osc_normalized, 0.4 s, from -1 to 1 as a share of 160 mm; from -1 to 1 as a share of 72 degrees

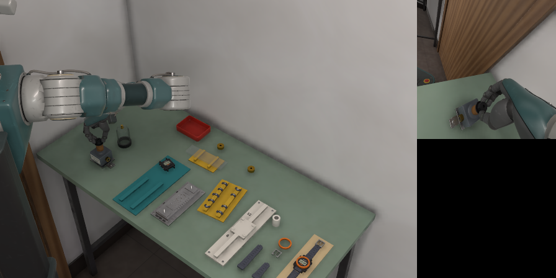R 455 -152 900, 0 1 -100, 13 99 1, 15, tips 15 32 124, 24 61 125, 6 61 125, -10 43 56, -22 41 51. Base. Camera -1030 -466 2241, 73 -3 -68, -6 -100 -2

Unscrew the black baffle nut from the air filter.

[-0.003, 0.013, 0.000, -0.003, -0.005, 0.633, 1.00, 0.000, 0.000, 0.000, 0.000, 0.000, 0.000, 0.001, -0.006, -0.003, 0.000, 0.000, 0.000, 0.000, 0.000, 0.000, 0.000, 0.000, 0.000]
